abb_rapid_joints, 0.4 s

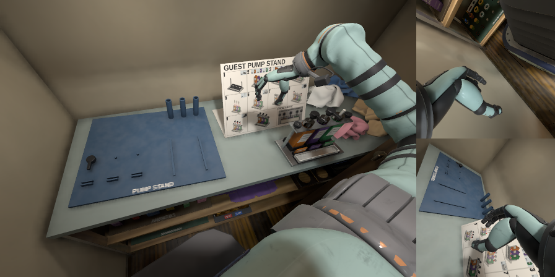R joints -9 78 36 112 127 -94 12, 368 -442 1071, -2 0 -100, 84 54 -2, 42, tips 13 12 104, 20 66 106, 5 67 105. L joints -37 9 -4 87 9 -43 3, 24 325 527, -48 23 -85, -86 5 50, 39, tips 13 -4 104, 12 -75 105, 6 -36 62. Torso joints 268. Base. Head -31 46. Camera 109 -44 1390, 52 -36 -78, -52 -85 5
T_ROB_R: MoveAbsJ [-9.2,78.5,35.5,112.2,127.3,-94.5,11.6], vmax, fine, tool0;
T_ROB_R: g_MoveTo 42.2;
T_ROB_R: Set_thumb [12.6,11.6,104.5];
T_ROB_R: Set_index [19.5,66.4,105.6];
T_ROB_R: Set_middle [5.2,66.6,105.0];
T_ROB_L: MoveAbsJ [-37.2,8.6,-4.4,86.9,9.0,-42.8,2.6], vmax, fine, tool0;
T_ROB_L: g_MoveTo 39.0;
T_ROB_L: Set_thumb [13.1,-4.0,104.1];
T_ROB_L: Set_index [12.3,-75.1,105.2];
T_ROB_L: Set_middle [5.5,-36.3,62.1];
Set_torso [267.5];
Set_base [0.0,0.0,0.0];
Set_head [-31.4,46.0];

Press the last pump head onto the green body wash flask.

T_ROB_R: MoveAbsJ [12.3,86.6,8.4,119.6,115.6,-80.1,25.9], vmax, fine, tool0;
T_ROB_R: g_MoveTo 42.5;
T_ROB_R: Set_thumb [12.5,11.4,104.5];
T_ROB_R: Set_middle [5.2,66.4,105.5];
T_ROB_L: MoveAbsJ [-36.8,8.5,-4.4,86.0,8.8,-42.3,2.6], vmax, fine, tool0;
T_ROB_L: g_MoveTo 39.2;
T_ROB_L: Set_index [12.3,-75.2,105.2];
Set_torso [270.2];
